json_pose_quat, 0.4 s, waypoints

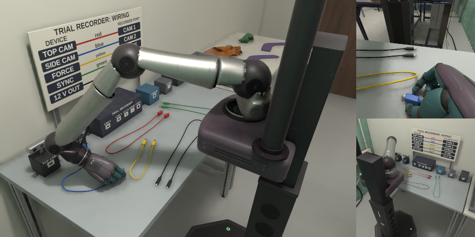R 409 219 815, -5 -59 -81, -100 8 0, 13, tips 15 27 125, 15 66 126, 6 44 74, -10 40 66, -21 39 60. Base. Camera -123 731 1502, 42 -73 -54, -85 -52 3
{"arm": {"position": [0.409, 0.219, 0.815], "rotation": [0.229, 0.645, -0.698, 0.210], "gripper": 0.013, "thumb": [0.015, 0.027, 0.125], "index": [0.015, 0.066, 0.126], "middle": [0.006, 0.044, 0.074], "ring": [-0.010, 0.040, 0.066], "little": [-0.021, 0.039, 0.060]}, "base": [0.000, 0.000, 0.000]}

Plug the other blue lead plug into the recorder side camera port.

{"arm": {"gripper": 0.001, "thumb": [0.015, 0.036, 0.125], "index": [0.017, 0.057, 0.126], "middle": [0.006, 0.043, 0.074]}}
